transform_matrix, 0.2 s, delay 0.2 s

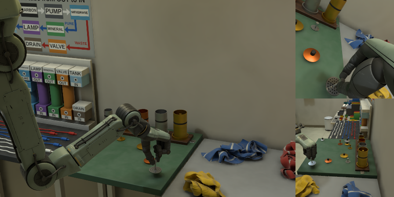R 565 -143 72, 4 -1 -100, 98 -17 4, 0, tips 19 41 148, 22 66 150, 8 52 83, -13 48 75. Base. Camera -595 -1107 895, 71 61 -36, 64 -77 -4
matrix: 0.168 0.985 0.044 0.565 0.986 -0.168 -0.006 -0.143 0.002 0.044 -0.999 0.072; gripper: 0.000; thumb: 0.019 0.041 0.148; index: 0.022 0.066 0.150; middle: 0.008 0.052 0.083; ring: -0.013 0.048 0.075
base: 0.000 0.000 0.000

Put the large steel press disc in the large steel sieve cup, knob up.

matrix: 0.168 0.985 0.042 0.638 0.986 -0.168 -0.005 -0.093 0.002 0.042 -0.999 0.111; thumb: 0.020 0.052 0.145; index: 0.024 0.055 0.146; middle: 0.008 0.052 0.078; ring: -0.013 0.049 0.070
